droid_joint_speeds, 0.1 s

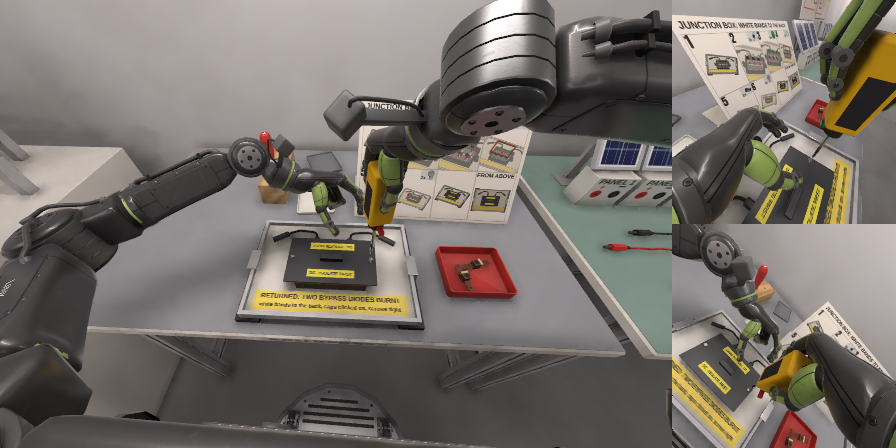R joints 116 35 -84 124 84 -84 75, 391 -46 228, 0 1 -100, 95 30 0, 36, tips 16 21 124, 21 71 126, 4 72 125, -12 67 121, -28 67 109. L joints 71 41 -70 101 107 -51 23, 440 1 115, -46 -53 -71, -75 66 -1, 66, tips 15 -6 125, 24 -87 126, 7 -87 125, -10 -40 66, -21 -39 60. Torso joints 392. Base. Head 4 48. Camera 102 4 479, 66 4 -75, 7 -100 0

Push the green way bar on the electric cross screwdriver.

[-0.09, 0.13, 0.00, 0.07, -0.04, 0.11, -0.16, 0.78, 0.000, 0.000, 0.000, 0.000, 0.000, 0.000, 0.000, 0.000, 0.000, 0.000, 0.000, 0.000, 0.000, 0.000, 0.000, 0.00, -0.02, 0.00, -0.02, 0.00, 0.00, 0.00, 0.31, 0.000, 0.000, 0.000, 0.000, 0.000, 0.000, 0.000, 0.000, 0.000, 0.000, 0.000, 0.000, 0.000, 0.000, 0.000, 0.000, 0.000, 0.000, 0.00, 0.00, 0.00]
